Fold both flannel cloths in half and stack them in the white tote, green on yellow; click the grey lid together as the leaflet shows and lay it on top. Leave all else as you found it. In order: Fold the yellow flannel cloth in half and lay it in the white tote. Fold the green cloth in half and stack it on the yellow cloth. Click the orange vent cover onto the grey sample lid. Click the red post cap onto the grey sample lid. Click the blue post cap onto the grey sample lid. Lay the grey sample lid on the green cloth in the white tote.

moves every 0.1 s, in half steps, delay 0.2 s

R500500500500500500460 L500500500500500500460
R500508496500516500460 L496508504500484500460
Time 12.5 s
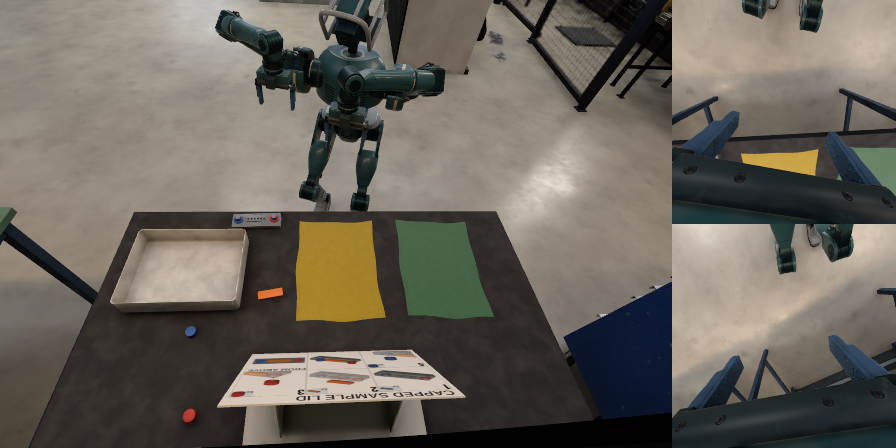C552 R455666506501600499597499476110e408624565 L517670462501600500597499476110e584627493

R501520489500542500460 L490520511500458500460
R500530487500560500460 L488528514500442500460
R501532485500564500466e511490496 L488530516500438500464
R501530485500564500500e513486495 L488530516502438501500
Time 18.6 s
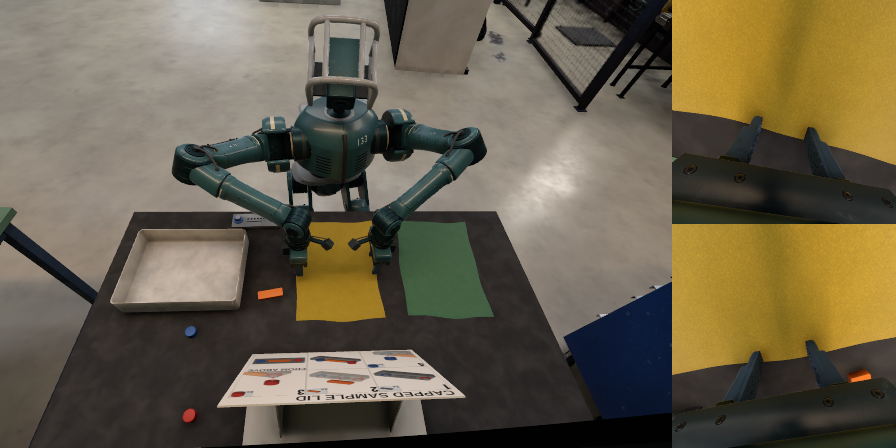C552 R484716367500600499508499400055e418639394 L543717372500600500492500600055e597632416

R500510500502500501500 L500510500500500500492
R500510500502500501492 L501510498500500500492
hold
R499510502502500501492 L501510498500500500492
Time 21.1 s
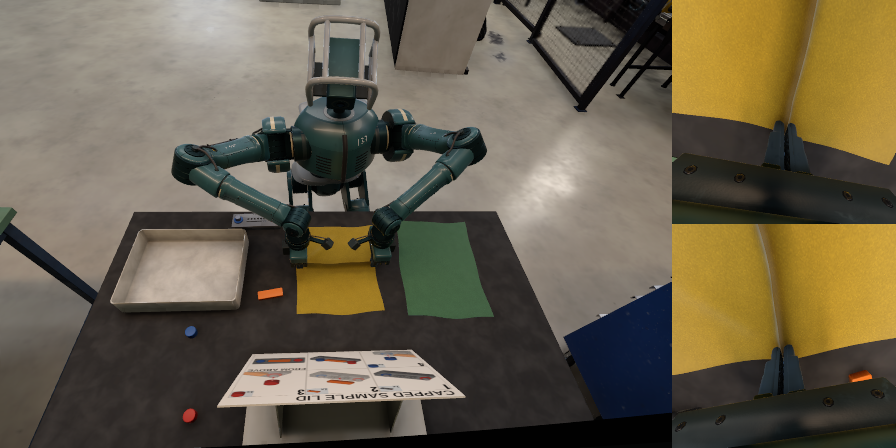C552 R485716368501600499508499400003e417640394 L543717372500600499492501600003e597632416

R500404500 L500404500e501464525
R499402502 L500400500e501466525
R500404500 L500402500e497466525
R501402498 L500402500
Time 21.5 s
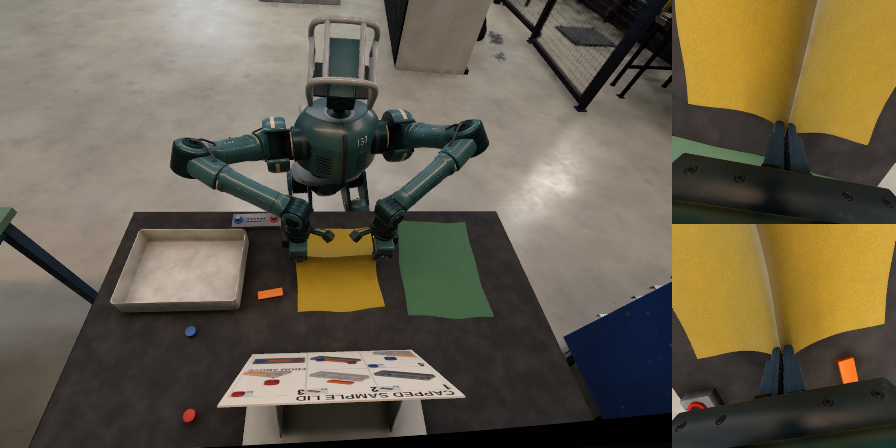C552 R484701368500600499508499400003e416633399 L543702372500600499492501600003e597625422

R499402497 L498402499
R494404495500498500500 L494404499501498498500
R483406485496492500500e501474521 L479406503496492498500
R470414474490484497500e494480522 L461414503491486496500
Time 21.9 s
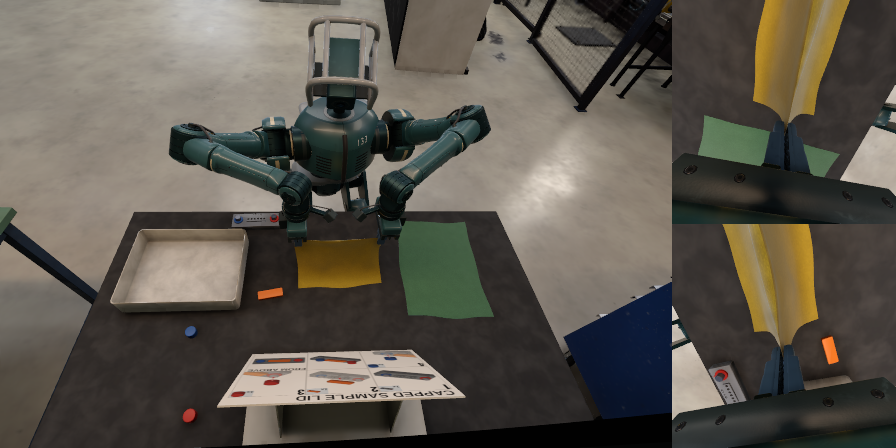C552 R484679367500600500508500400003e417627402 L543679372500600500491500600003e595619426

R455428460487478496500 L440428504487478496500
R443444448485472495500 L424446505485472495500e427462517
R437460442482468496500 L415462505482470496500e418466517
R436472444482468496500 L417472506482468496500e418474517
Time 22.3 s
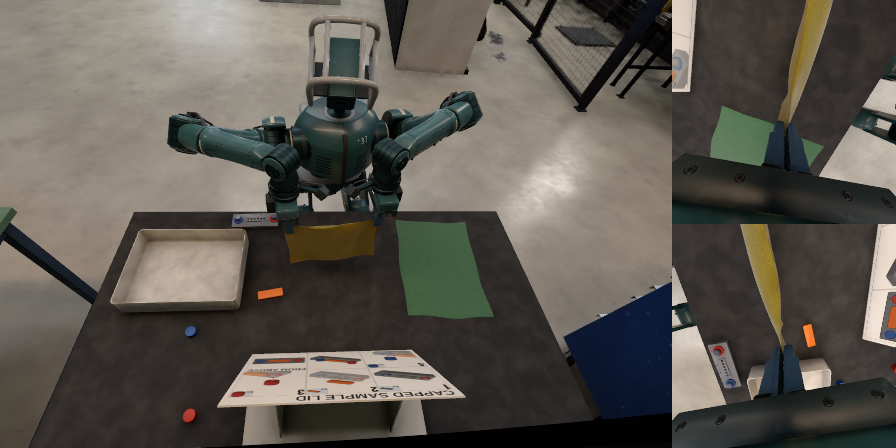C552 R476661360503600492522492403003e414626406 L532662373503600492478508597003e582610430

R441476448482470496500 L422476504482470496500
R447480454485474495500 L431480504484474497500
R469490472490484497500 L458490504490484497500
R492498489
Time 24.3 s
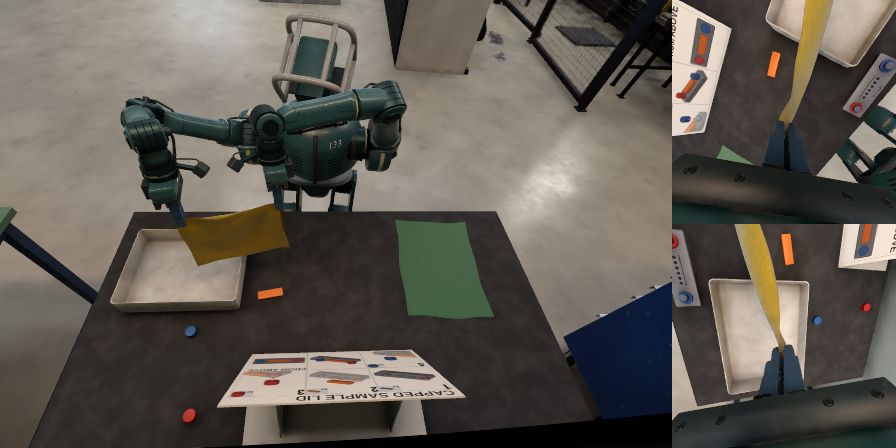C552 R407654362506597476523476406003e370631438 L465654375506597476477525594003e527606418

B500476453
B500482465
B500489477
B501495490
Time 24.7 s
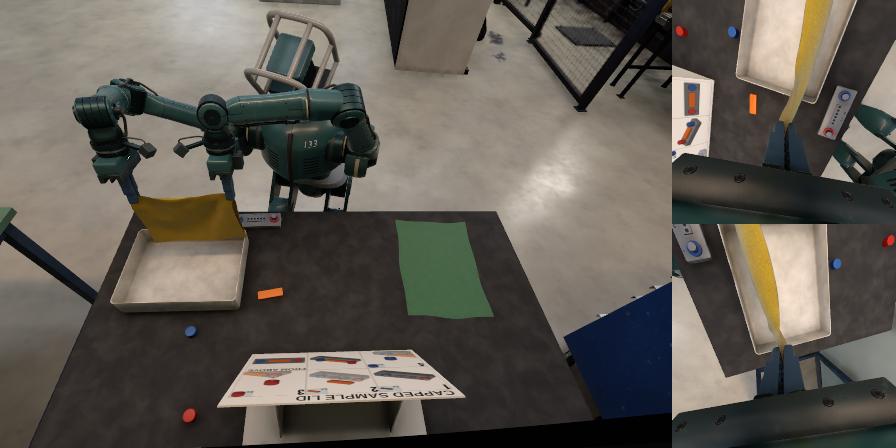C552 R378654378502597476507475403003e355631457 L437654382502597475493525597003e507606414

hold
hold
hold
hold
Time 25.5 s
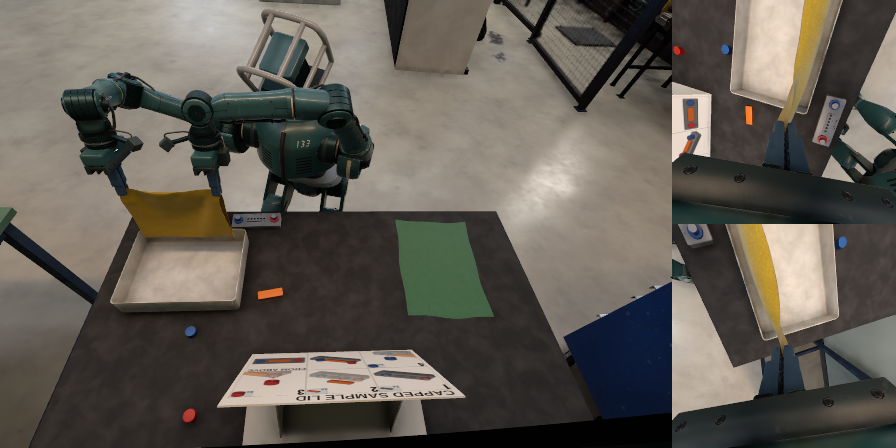C552 R374654381501597476504476403003e353631460 L432654383501597475495525597003e505606414

hold
hold
R502506463496500500500 L502506463496500500500
R503512426491500500500 L503512426491500500500
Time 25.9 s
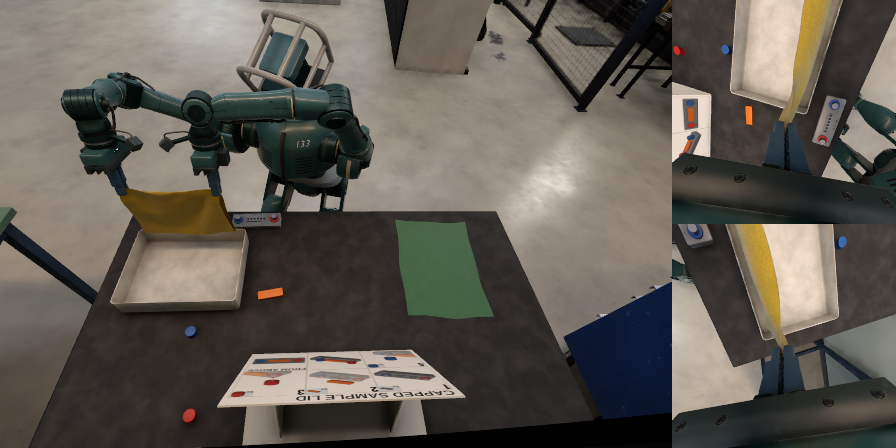C552 R374654381501597476504476403003e353631460 L432654383501597475495525597003e505606414

R504516411489500499500 L502516410491500500500
R503516412487500498500 L501516411489500499500
R503514412487500500500 L502514414487500500500
R504514411487500500500e531500446 L503514412487502500500
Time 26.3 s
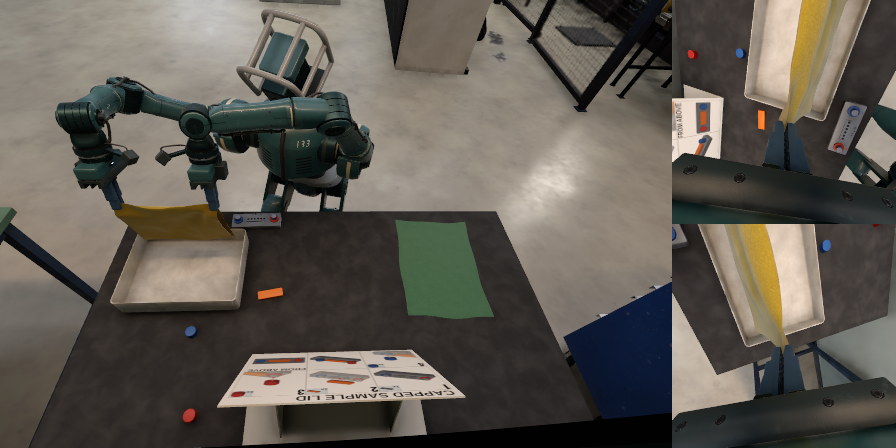C552 R374656365502595470504470405003e358631449 L433657368501595470495530595003e503611408

R504512411487500500500e535502443 L504514411489502499500
R503514412488500501500e536508444 L502516414489500499500
R502522419489500499500e535514448 L503520421488500501500
R503530430491500500500 L502528432491500500500
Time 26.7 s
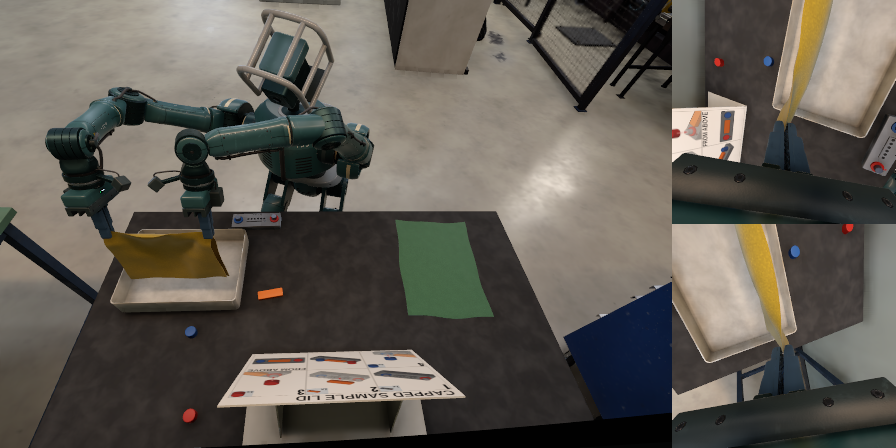C552 R375659346502593462504462408003e365632436 L433660348502593462496538593003e499617402

R502542454 L502542456e495532473
R501552480 L499554479
R497556501501502498500 L500554500502500501500
R497556514504500500500 L499554515504500500500
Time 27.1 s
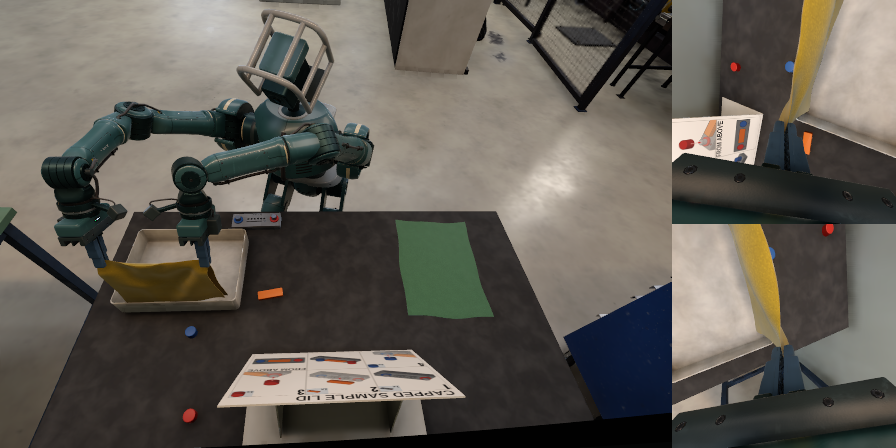C552 R375667333502591458504458409003e369637429 L434668336502591458496542591003e498624396

R498554530509500500500 L499552529508500502500
R498550544512500499500 L499550542511500501500
R498546550513500500500 L498546550513500500500
R498546550513500500500 L497546552513500500500
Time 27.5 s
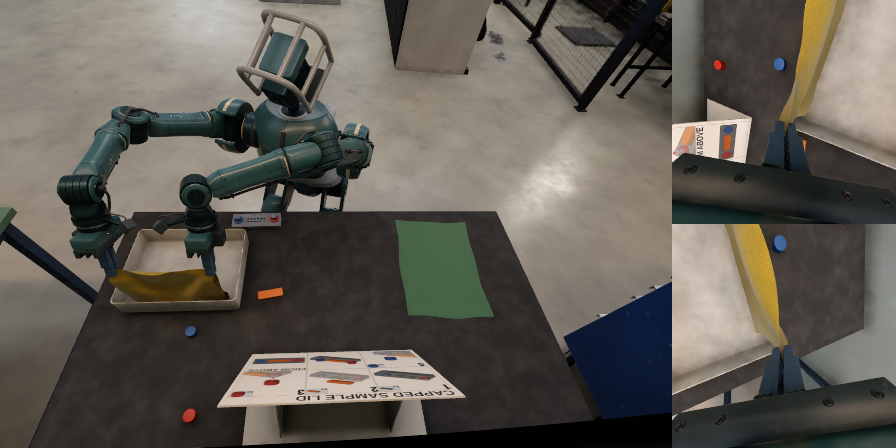C552 R375680338501593462504462408003e363640433 L434680340501592462496538592003e501624394

R498544550513500500500 L498546550513500500500
R498544550513500500500 L498544550513500500500
R498544550513500500500 L499542548513500502500
R497544547513500500500 L499542547513500502500
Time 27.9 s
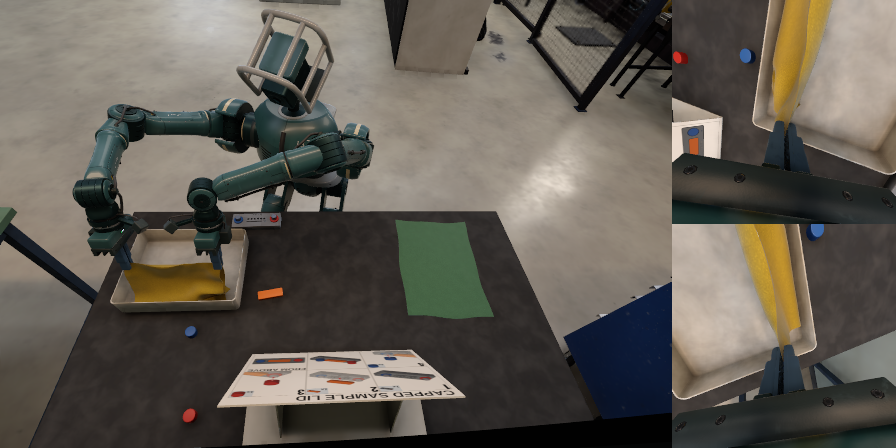C552 R375689349501596471504471404003e357643439 L433690351501596471496529596003e502625393

R498542546515500501500e488506516 L498542546515500501500
R498540546515500501500e491502513 L498540546515500501500
R498538544515500501500 L498540544515500501500
R497538543515500501500 L498538541515500501500
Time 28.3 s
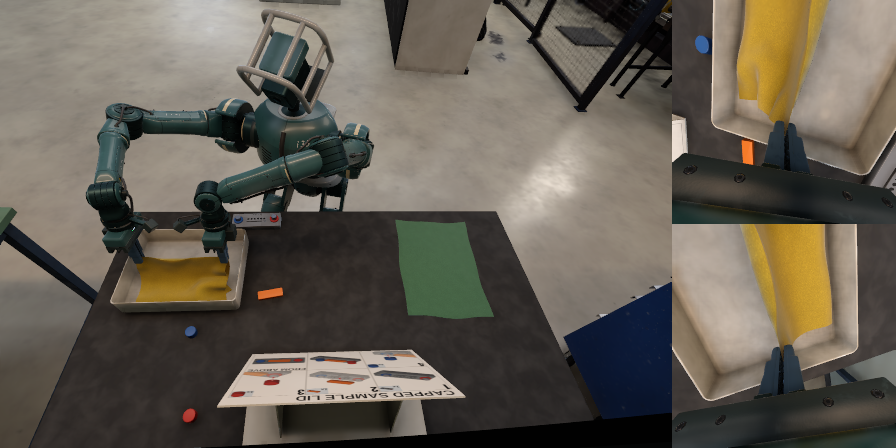C552 R374699359501598481504481402003e354644443 L433700362501598481496519598003e503627391

R498538541515500501500 L498538541515500501500e496510494
R498538541515500501500 L498536541515500501500
R498536541515500501500 L498534541515500501500
R498532537513500500500 L499532538513500500500
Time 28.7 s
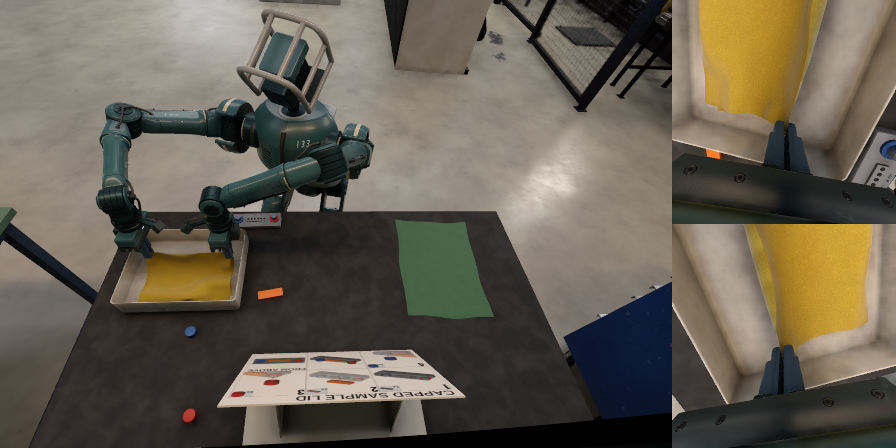C552 R374707369500600492504492400003e352647445 L432708371500600492496508600003e502630390

R500520522509500500500 L500520522509500500500
hold
R500500500
hold
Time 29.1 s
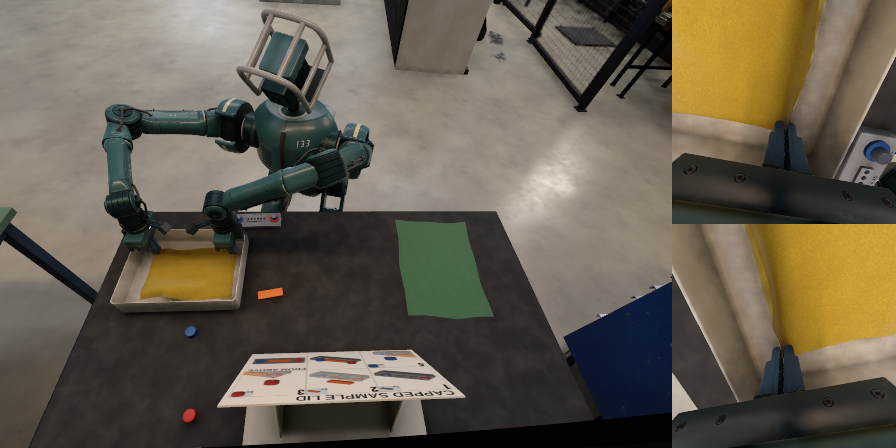C552 R373713375500600500504500400003e351648446 L432714378500600500496500600003e502632388

hold
R500500500500500500517 L500500500500500500517
hold
hold
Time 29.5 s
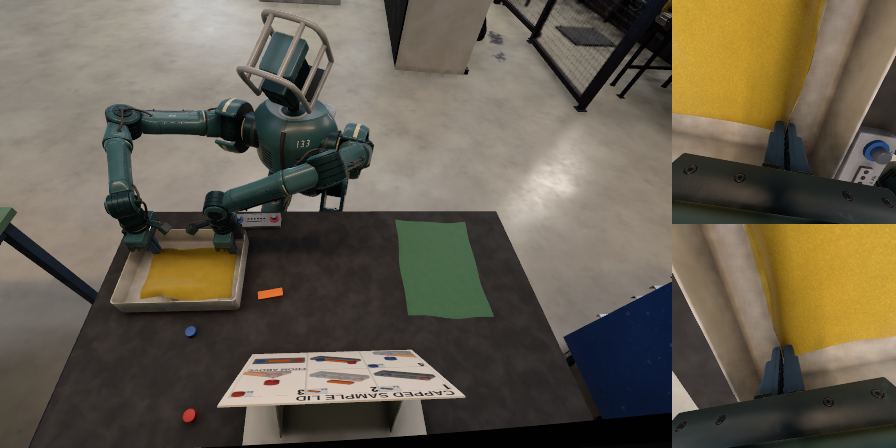C552 R373713375500600500504500400005e351648446 L432714377500600500495500600006e502632388

hold
R500494500 L500496500
R500468500 L500470500
R501442498 L500442500
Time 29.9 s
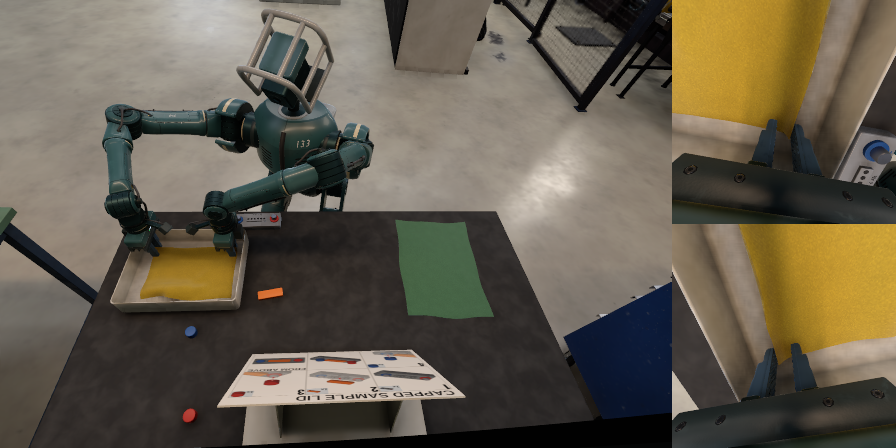C552 R373713375500600500504500400020e351648446 L432713377500600500496500600020e502632388

R500426500 L500426500
R504426500500502500500 L505426498500502500500
R530438499500506500500e518464495 L527436486500508500500
R561452499499512502500e525464486 L553452475500512500500
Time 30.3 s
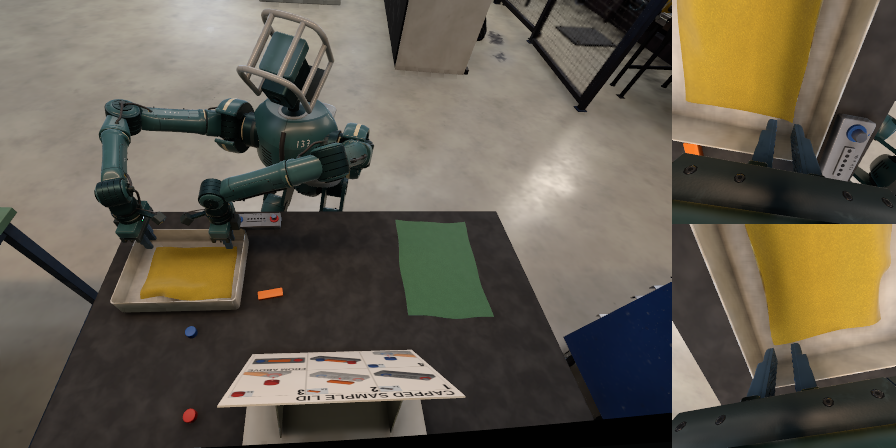C552 R373698375500600500504500400020e352643447 L432699377500600500496500600020e505627391

R586474498501518503500e528474476 L574474463500518500500e566486492
R597494499502522501500e530480466 L586492457500522500500
R601502498500522500500e536478464 L589500455500522500500
R604502498500522500500e541478462 L591502456501520498500
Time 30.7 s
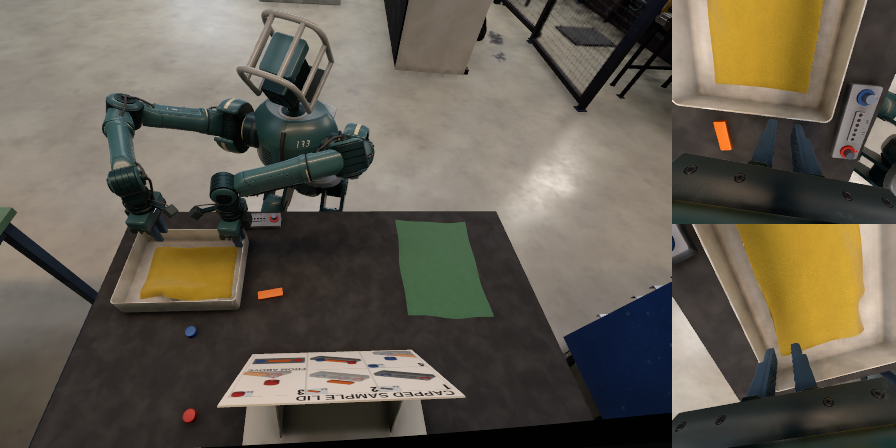C552 R391691374499600500491500400020e358637442 L447692370499600500509500600020e519624389

R602500497500522500500e545478462 L588502457499520497500
R602500497499522497500e549480459 L589500455498522499500
R602500497498522499500e555478460 L592500454500522500500
R599500498500522500500e560480460 L589500455500522500500
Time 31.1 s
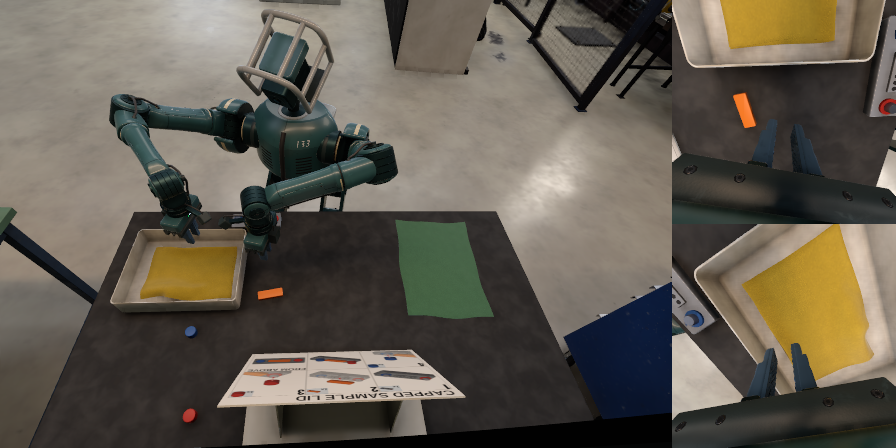C552 R414692373500600500475500403020e368632433 L467692360500600500525501597020e537626387

R599500498500522500500e563484462 L586500456500522500500
R602500497500522500500e570486463 L589500455501522498500
R602500497500522500500e573488465 L591500456499522497500
R602500497498522499500e576488468 L589500455498522499500
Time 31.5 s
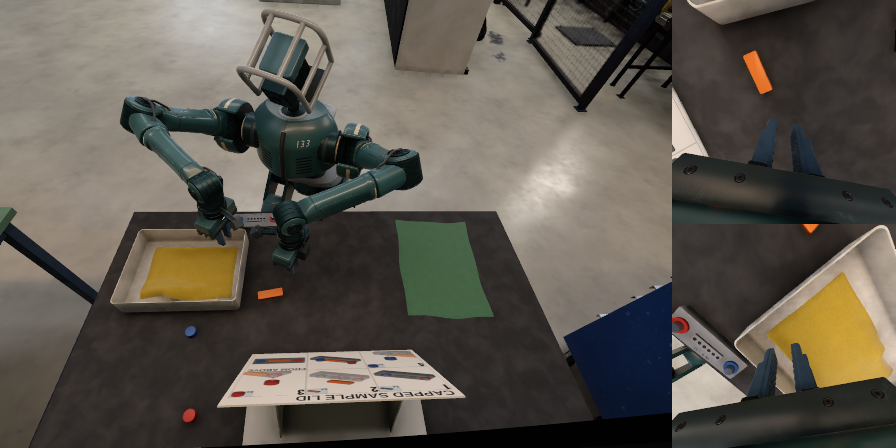C552 R437692373499600500459500409020e383628424 L487692350500600500541500591020e552631388

R602502497498522499500e580492473 L589500455500522500500
R596500496498520499500e578496478 L583500458500520500500
R559500498e549498486 L551500474
R518500500
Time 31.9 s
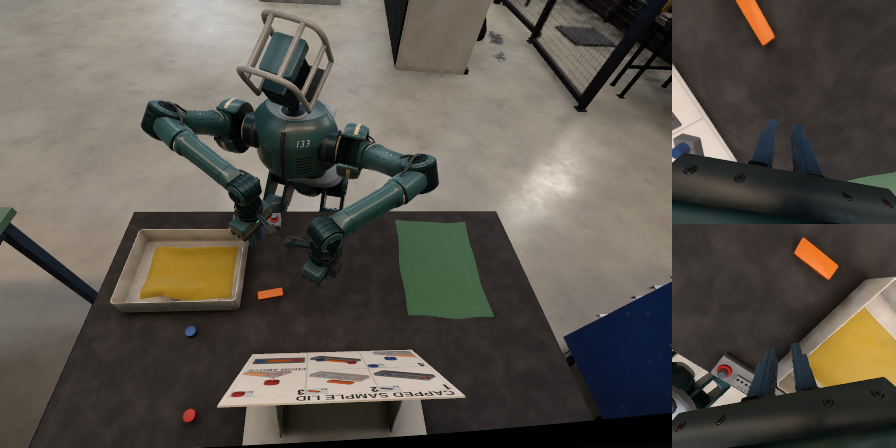C552 R459692372499600500444500417020e401626418 L506692340499600500556500583020e563636390

L497500501
hold
R500500500500500500500 B500501501
L500498500 B501503506
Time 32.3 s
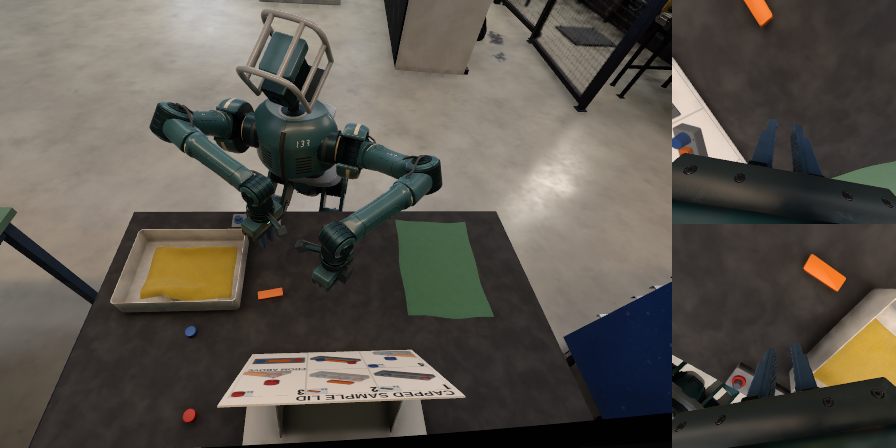C552 R461692372500600500444500417020e402626417 L508692339500600500557500582020e564636391

B502508514
L501500498500502500500 B503514524
B503520534
L502502501500500500500 B504524543
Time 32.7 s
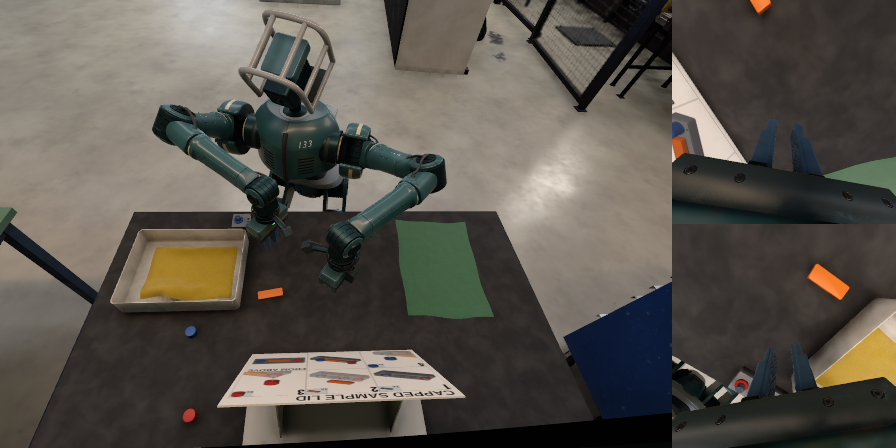C552 R469692370500600500447500415020e408626413 L517692339500600500554500584020e570636393

B505528550
B506531556
B506534560
B505535563
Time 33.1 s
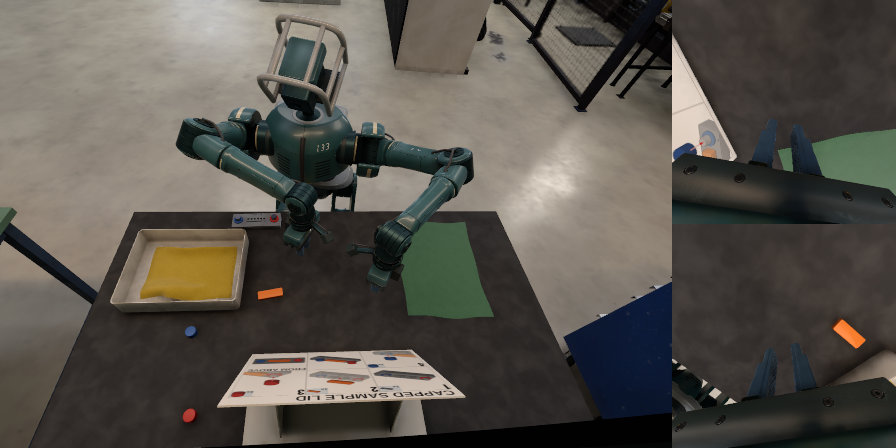C552 R496692365500600500460500408020e430626399 L549692342500600500540500591020e593636403

B505535563
B506535562
B506533559
B505531554
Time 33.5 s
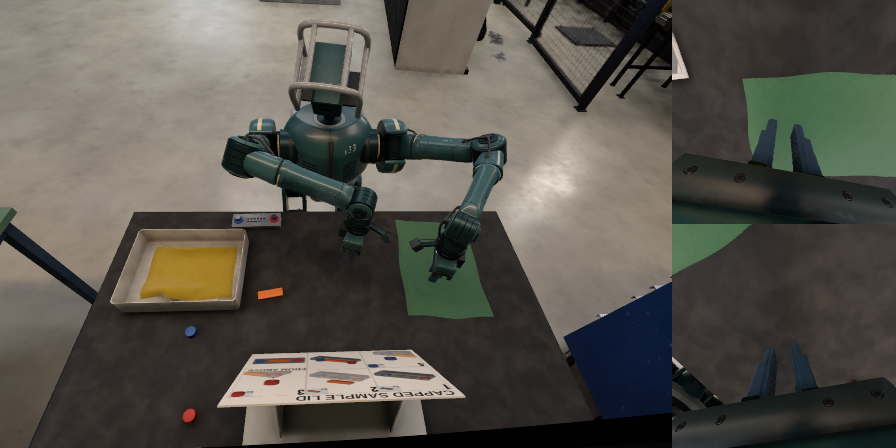C552 R532692366500600500479500402020e461626385 L588692353500600500522500598020e620636421

B504527549
B504523542
B504518533
L498498499 B503513523
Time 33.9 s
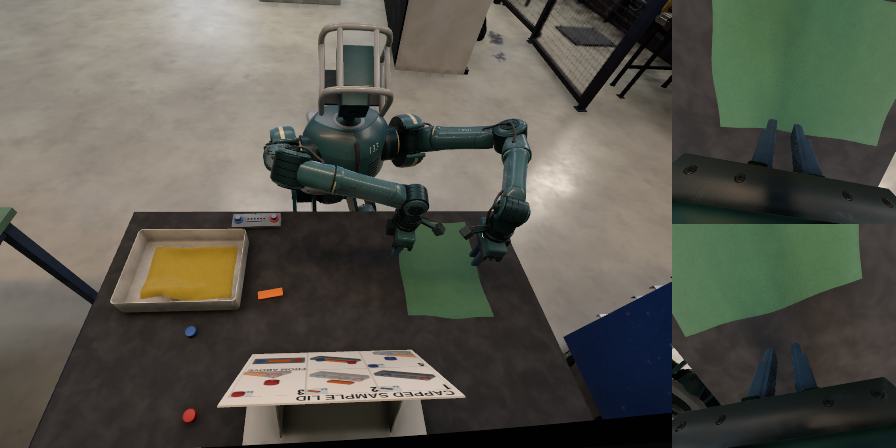C552 R560692371500600500494500400020e486626379 L618692367500600500507500600020e638636439

B501508513
hold
hold
hold
